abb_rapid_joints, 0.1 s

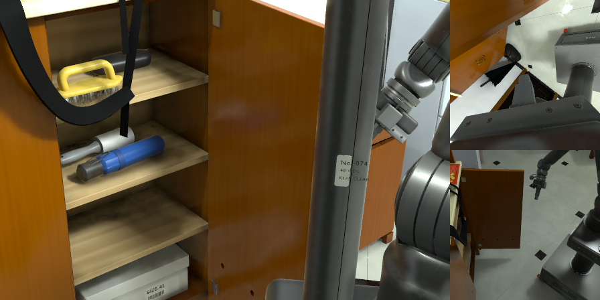R joints 34 35 35 119 23 51 -19, 474 89 850, -25 60 -76, -8 -79 -60, 0. Camera -658 201 1422, 89 9 -45, 11 -99 1
MoveAbsJ [34.2,35.0,34.8,119.5,22.7,50.9,-19.4], vmax, fine, tool0;
g_MoveTo 0.0;

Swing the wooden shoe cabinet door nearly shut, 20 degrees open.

MoveAbsJ [35.8,40.6,33.8,109.8,22.2,60.3,-20.1], vmax, fine, tool0;
